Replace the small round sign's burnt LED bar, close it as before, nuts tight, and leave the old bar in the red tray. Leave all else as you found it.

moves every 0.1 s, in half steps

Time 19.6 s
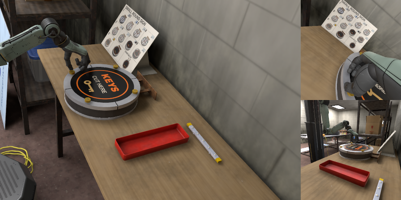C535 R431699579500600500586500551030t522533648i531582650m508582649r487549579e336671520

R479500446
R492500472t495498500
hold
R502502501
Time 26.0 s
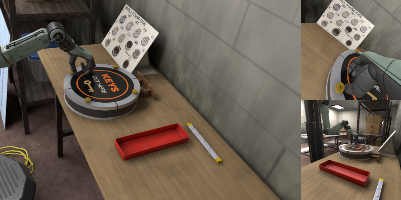C535 R440699574499600500586501551033t518530648i531582650m508582649r487549579e342670522

R481498555
R464500552
R461500513t500499500
R465500471
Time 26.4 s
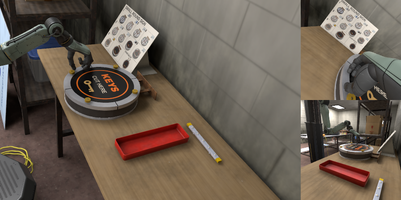C535 R434699582500600499586500551032t520531649i531582650m508582649r487549579e340670522

R475500451
R488500448
R511502455
R533500466t492499500
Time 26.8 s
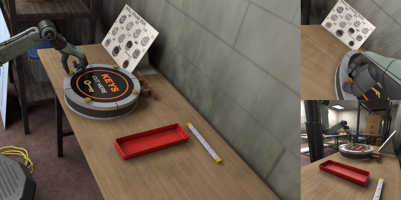C535 R431699573500600500586500551036t525527649i531582650m508582649r487549579e334671518

R548500487t492503499
R549500511t495506499
R531500534t498506499
R508500548t501503500
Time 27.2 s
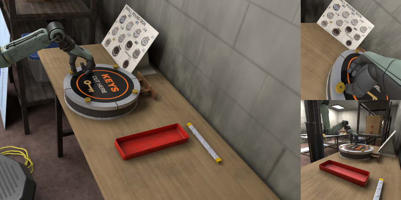C535 R439699573499600500586500550034t516529648i531582650m508582649r487549579e342670522

R484498554t503500500
R467498548
R461500511
R465500471
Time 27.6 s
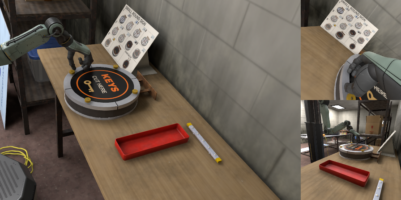C535 R434699582500600499586500551032t519530648i531582650m508582649r487549579e340670522

R475500451
R488500448
R512502453
R534500464t492499500
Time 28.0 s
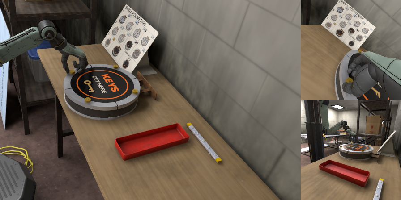C535 R430699574500600500586500550034t525528649i531582650m508582649r487549579e334671518

R548500487
R548500512t495506499
R530500534
R507498546t501503500
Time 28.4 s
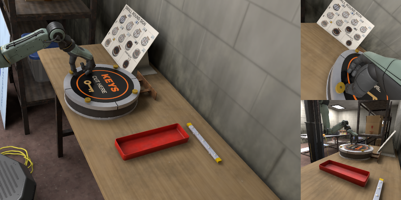C535 R439699574499600500586501551033t516530648i531582650m508582649r487549579e342670522

R484498554t503501500
R468500551t504499500
R461502511
R463500470
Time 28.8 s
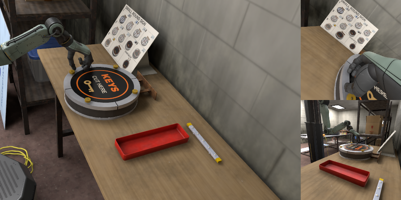C535 R434699582500600499586500551032t519531648i531582650m508582649r487549579e340670522

R475498451
R490500449
R512502453t495498501
R534500464t492499500
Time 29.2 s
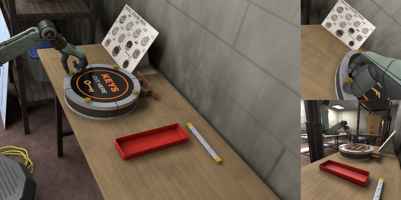C535 R430699574500600500586500550035t525528649i531582650m508582649r487549579e334671518

R548500487t493503499
R548500512t496506499
R530500534t499505500
R507498548t501503500
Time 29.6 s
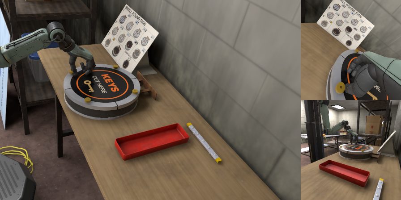C535 R439699574499600500586501551032t516530648i531582650m508582649r487549579e342670522

R484498554t503500500
R469500549
R461500511
R463500470t501499500
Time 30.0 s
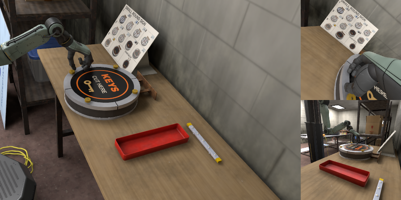C535 R434699582500600499586500551032t519531649i531582650m508582649r487549579e340670522

R467498444
R473496438
R486498456t495497500
hold
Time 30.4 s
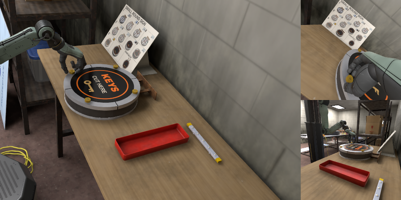C535 R428699572500600500586500551033t520530648i531582650m508582649r487549579e331671517

Rt499500500
hold
R502500499
R523500494
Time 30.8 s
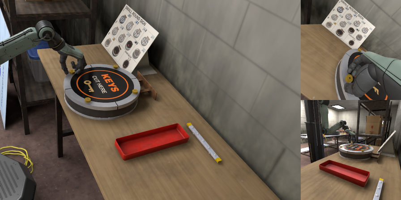C535 R428699571500600500586500551033t519530648i531582650m508582649r487549579e332671517

R544502492
R551502503
R547500516t501502500
R530498534
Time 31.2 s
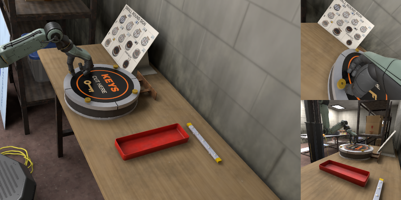C535 R438699572499600500586501551035t518528649i531582650m508582649r487549579e340670521

R507498548t503503500
R481500555
R464502550
R461500513t500499500
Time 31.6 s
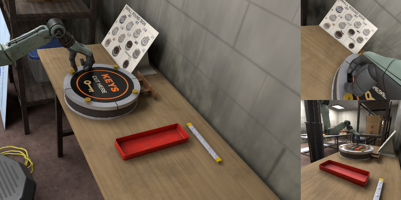C535 R436699583500600500586501551032t520531649i531582650m508582649r487549579e342670523

R465500471
R475500451
R488500448
R511500455t495498500
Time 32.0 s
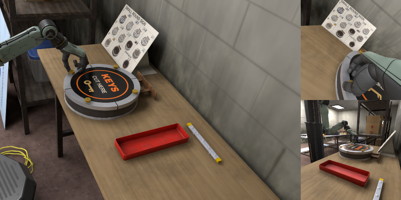C535 R430699575500600500586500550033t526530649i531582650m508582649r487549579e334671519

R533500466t492500500
R547500489t492504499
R548500512t495507499
R531500534t499506499
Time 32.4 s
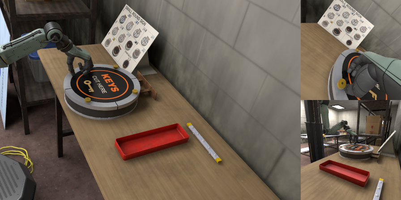C535 R438699572499600500586500551034t516529649i531582650m508582649r487549579e340670521

R508498548
R484498554t503500500
R467500548
R461500511
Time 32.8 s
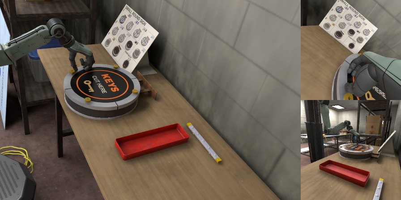C535 R436699583500600500586500551032t518531648i531582650m508582649r487549579e342670523

R464500468t501499500
R467498444
R473496438
R485496458
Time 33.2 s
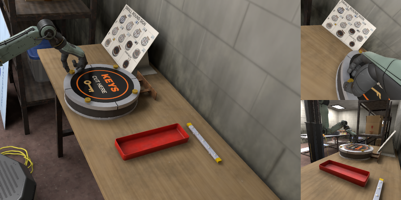C535 R428699573500600500586500550032t521531648i531582650m508582649r487549579e332671518

Rt497499500
R502502499t499499500
hold
hold
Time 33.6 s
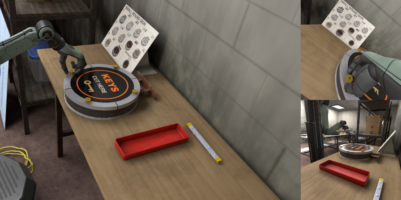C535 R428699572500600500586500551033t519530648i531582650m508582649r487549579e332671517

hold
hold
R500500500
hold
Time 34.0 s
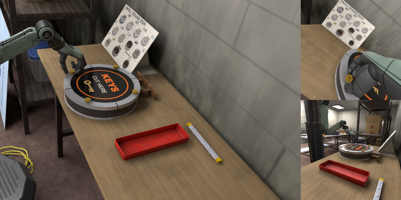C535 R428699571500600500586500551033t519530648i531582650m508582649r487549579e332671517

hold
Rt501503500i500497500m500497500
Rt501504500i500496500m500496500
Rt500504500i500496500m500496500
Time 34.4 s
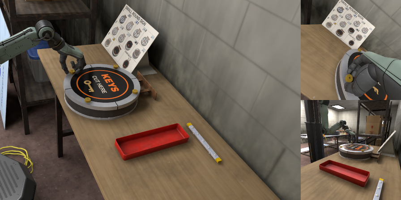C535 R428698571500600500586500551028t519532648i531579650m508580650r487549579e332671517

Rt500503500i500496500m500496500
Rt500503500i500496500m500496500
Rt500503500i500495500m500496500
Rt500503500i500495500m500495500
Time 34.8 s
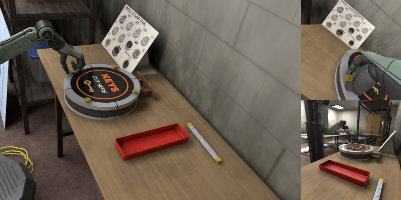C535 R428698571500600500586500551020t520535648i531575650m508575650r487549579e332671517

Rt500499500i500499500m500499500
Rt500505499i499498499m500499499r500500499
Rt501510497i499496498m500497498r500500496
hold
Rt501510497i499494498m500495498r500500496
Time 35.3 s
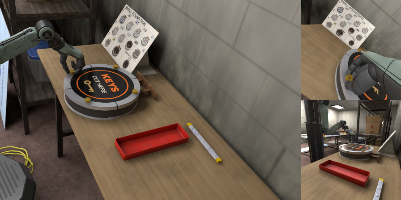C535 R428699571500600500586500551018t520537648i531574650m508574649r487549576e332671517

R500500500500490500500t501509498r500500497
R500500500500472500500t500507499i499495499m500496499r500500497
R500498500500454500500r500501497
R502498499500442500500r500501497
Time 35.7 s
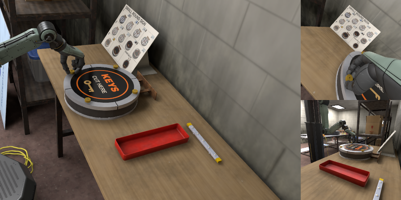C535 R428699571500600500578500563018t520537648i531574650m508574650r487549572e334671518

R502500499500436500500t501510497i499494498m499495498r500501497
R502500501500428500500t501511497i499493498m499494498r500501497
R500500500500422500500
R502500499499418502500r500502498
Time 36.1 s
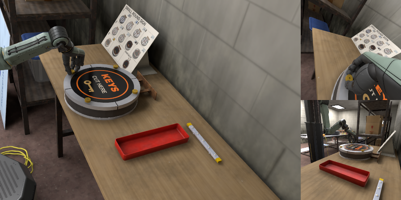C535 R428699572501600500530500596017t519537648i531574650m508573650r487551568e345670521

R502500499499414502500
R502498501501434502500
R502498501501470502500
hold
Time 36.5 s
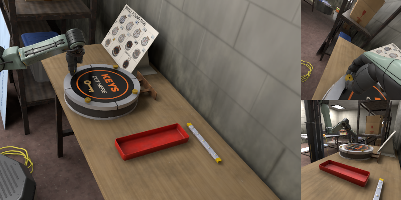C535 R429699572500600501484500599017t520537648i531574650m508573650r487552567e358667523

hold
R500488500
R499476502
R495468509t501507499i499495499m500497499
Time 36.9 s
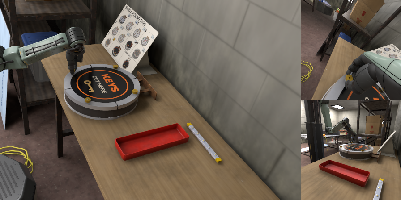C535 R429696572500600500484500599017t520537648i531574650m508573650r487552567e359667524

R487468523
R475494547t501508498
R465526567500502500500t501510497i499495498m500497498
R462544572t501511497i499494498m500496498
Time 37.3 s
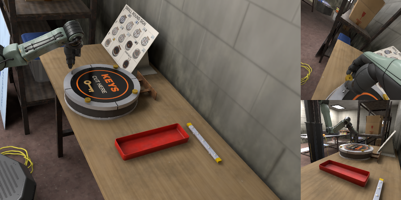C535 R425694579500600500484500599017t520537649i531574650m508573650r487552567e357667526

R463550568t501511497
R471564556i499493498
R480576540
R490574520
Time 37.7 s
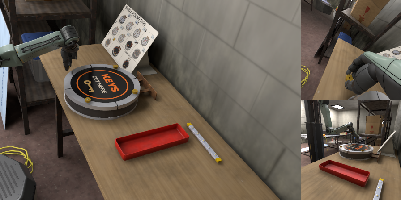C535 R417708594500600500485500599017t520537648i531574650m508573649r487552567e352668527

R496566505
R498548499
R499528498
R501512498500502500500
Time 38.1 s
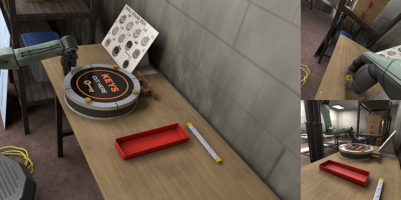C535 R417719594500600500485500599017t520537648i531574650m508573649r487552567e350669526

hold
hold
hold
hold
Rt500508498i499495499m500497499
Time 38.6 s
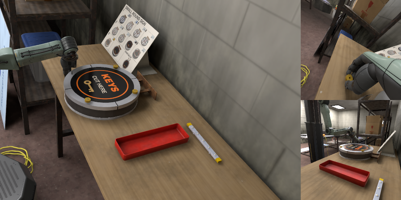C535 R417720594500600500486500599017t520537648i531574650m508573649r487552567e350669526

Rt500503499i500498499m500499499
Rt500499500i500501500m500501500
hold
Rt500499500i500501500m500501500
